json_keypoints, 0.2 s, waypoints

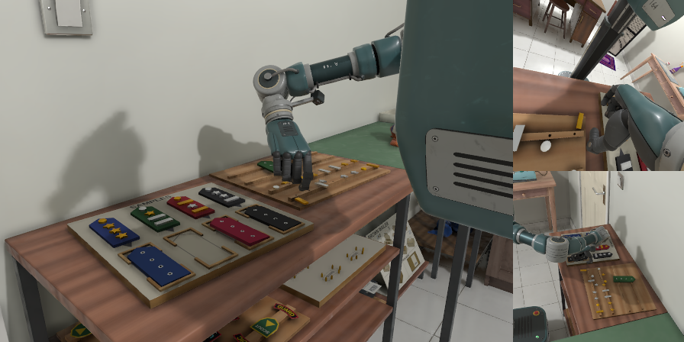R 458 -167 902, -1 -1 -100, -90 43 0, 32, tips 16 15 108, 16 79 109, 6 43 74, -10 40 66, -21 39 59. Base. Camera -37 399 1175, 70 -65 -30, -68 -73 -1
{"arm": {"points": [458.9, -166.3, 1021.9, 481.5, -178.6, 901.9, 435.1, -156.2, 902.0], "thumb": [15.9, 14.6, 108.1], "index": [15.7, 78.7, 108.5], "middle": [6.0, 43.5, 74.0], "ring": [-9.5, 40.5, 66.1], "little": [-21.4, 38.6, 59.1]}, "base": [0.0, 0.0, 0.000]}

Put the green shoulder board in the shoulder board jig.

{"arm": {"points": [469.1, -177.4, 1022.3, 493.3, -185.4, 902.3, 443.7, -171.4, 902.4], "thumb": [15.9, 14.5, 108.1], "index": [15.4, 78.7, 108.4], "middle": [6.0, 43.8, 73.3], "ring": [-9.5, 40.5, 66.2], "little": [-20.5, 38.7, 58.8]}, "base": [0.0, -0.1, 0.000]}
